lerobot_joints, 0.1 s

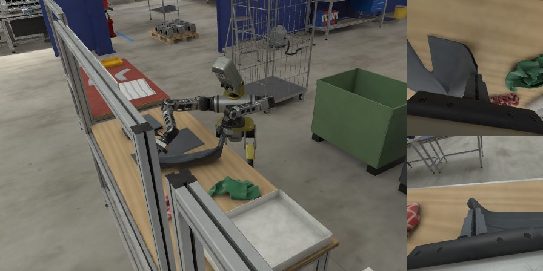R joints 114 51 -122 75 -127 63 80, 640 -482 909, 60 -56 -56, -68 -73 1, 5. L joints 116 2 -103 58 -60 74 -7, 535 -76 945, 17 -30 -94, 88 48 0, 4. Torso joints 232. Base. Camera 2153 45 1977, -85 -12 -51, -10 99 -6
{"right_j1.pos": 114.3, "right_j2.pos": 50.8, "right_j3.pos": -121.5, "right_j4.pos": 75.5, "right_j5.pos": -127.4, "right_j6.pos": 63.0, "right_j7.pos": 79.9, "right_grip.pos": 4, "left_j1.pos": 115.8, "left_j2.pos": 1.6, "left_j3.pos": -102.9, "left_j4.pos": 58.4, "left_j5.pos": -59.7, "left_j6.pos": 73.6, "left_j7.pos": -6.9, "left_grip.pos": 3, "t1.pos": 232.1, "forward.pos": 0.0, "left.pos": 0.0, "turn_left.pos": 0.0}

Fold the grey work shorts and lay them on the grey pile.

{"right_j1.pos": 116.8, "right_j2.pos": 55.4, "right_j3.pos": -121.8, "right_j4.pos": 81.1, "right_j5.pos": -130.2, "right_j6.pos": 63.1, "right_j7.pos": 79.6, "right_grip.pos": 0, "left_j1.pos": 117.8, "left_j2.pos": 0.0, "left_j3.pos": -101.9, "left_j4.pos": 57.4, "left_j5.pos": -58.5, "left_j6.pos": 76.2, "left_j7.pos": -5.1, "left_grip.pos": 5, "t1.pos": 232.1, "forward.pos": -0.1, "left.pos": 0.1, "turn_left.pos": 0.0}
